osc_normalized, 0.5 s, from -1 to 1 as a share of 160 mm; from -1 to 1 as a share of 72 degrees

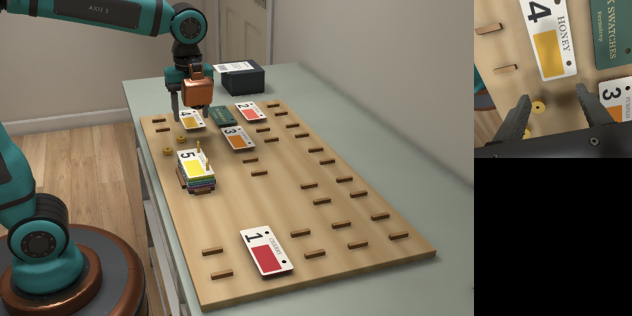R 431 166 74, 0 -1 -100, 92 40 0, 62. Camera 665 -916 565, -10 87 -49, 99 11 0

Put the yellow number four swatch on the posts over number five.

[-0.062, 0.263, -0.041, 0.000, 0.000, 0.000, -0.13]
